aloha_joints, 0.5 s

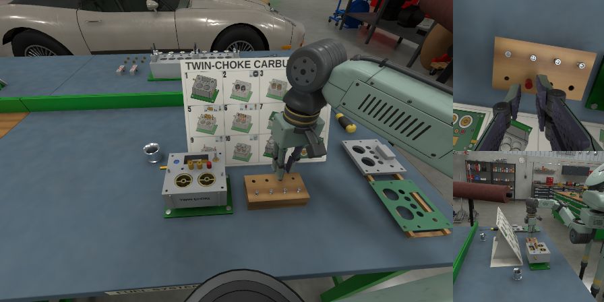R joints 76 108 -67 124 118 -99 28, 573 -52 948, 0 0 -100, -44 90 0, 20. Torso joints 584. Base. Head 13 45. Camera 235 18 1316, 69 15 -70, 22 -98 0
[1.320, 1.881, -1.161, 2.164, 2.063, -1.720, 0.492, 0.16, 0.584, 0.000, 0.000, 0.000, 0.220, 0.781]

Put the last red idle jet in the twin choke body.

[1.324, 1.859, -1.188, 2.191, 2.030, -1.703, 0.496, 0.16, 0.584, 0.000, 0.000, 0.000, 0.219, 0.781]
